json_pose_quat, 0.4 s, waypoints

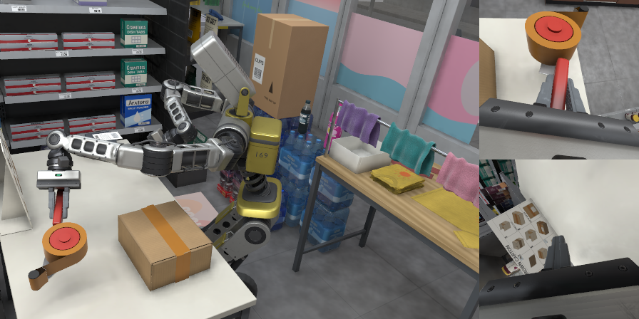R 382 107 171, 80 13 -58, -59 6 -81, 0. L 460 566 204, -23 62 -75, 94 35 0, 22. Base. Camera -79 1512 956, 6 -89 -46, -99 -12 12
{"right": {"position": [0.382, 0.107, 0.171], "rotation": [0.371, -0.632, 0.624, -0.270], "gripper": 0.000}, "left": {"position": [0.460, 0.566, 0.204], "rotation": [0.287, -0.534, -0.769, -0.201], "gripper": 0.022}, "base": [0.000, 0.000, 0.000]}

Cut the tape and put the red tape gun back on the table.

{"left": {"position": [0.460, 0.565, 0.133], "rotation": [0.321, -0.523, -0.758, -0.221], "gripper": 0.000}}
